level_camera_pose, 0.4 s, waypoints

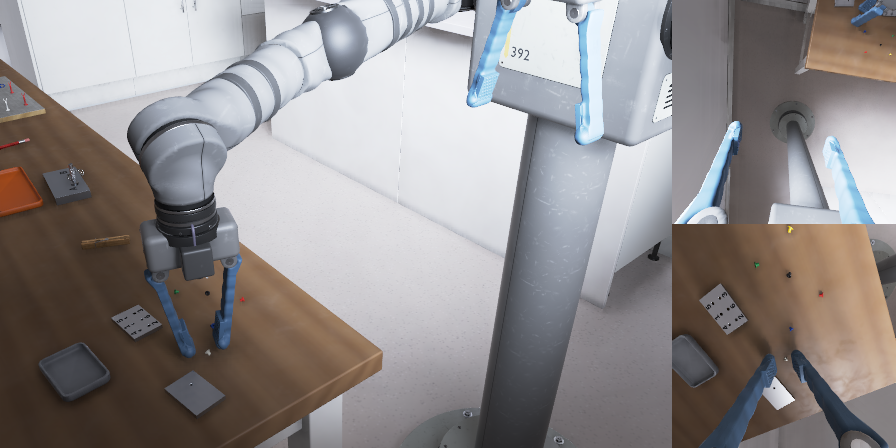R -161 493 580, 0 100 0, 93 0 37, 24. L 206 226 628, 0 100 0, -62 0 79, 124. Camera 519, 0 50 87, 100 0 0
R460623395500600500593500537024 L552557407500600500438500579124

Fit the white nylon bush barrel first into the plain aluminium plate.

R459626396500600500565500576024
